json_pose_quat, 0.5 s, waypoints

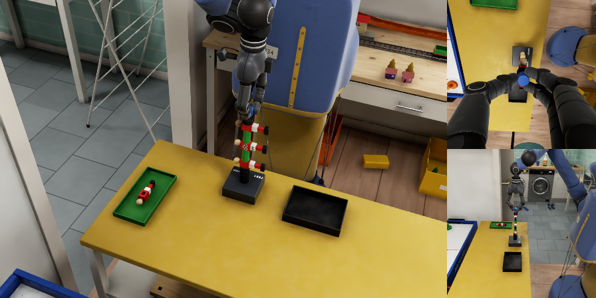R 651 33 301, 0 -1 -100, -100 1 0, 9, tips 0 -17 176, 15 15 178, -15 14 178. Camera 1595 313 1042, -70 -26 -67, -36 93 2
{"arm": {"position": [0.651, 0.033, 0.301], "rotation": [0.001, 0.704, -0.710, 0.004], "gripper": 0.009, "thumb": [0.000, -0.017, 0.176], "index": [0.015, 0.015, 0.178], "middle": [-0.015, 0.014, 0.178]}}

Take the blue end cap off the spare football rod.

{"arm": {"position": [0.652, 0.031, 0.330], "rotation": [0.002, 0.704, -0.711, 0.005], "gripper": 0.000, "thumb": [0.000, 0.008, 0.164], "index": [0.015, -0.004, 0.169], "middle": [-0.015, -0.005, 0.170]}}
